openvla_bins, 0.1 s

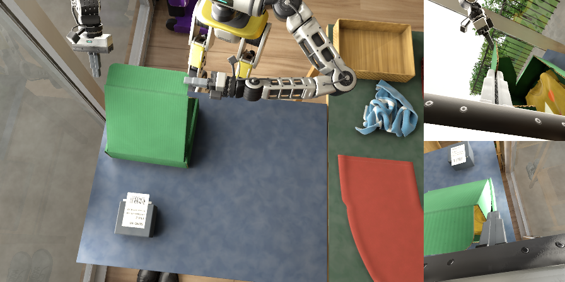R -372 -221 1064, -6 85 53, -100 -9 4, 0. L -76 -192 1055, -99 -13 5, 3 16 99, 2. Base. Camera 1220, 0 -29 -96

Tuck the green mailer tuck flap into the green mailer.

128 128 127 128 128 128 0 128 128 132 116 127 128 1 128 128 128
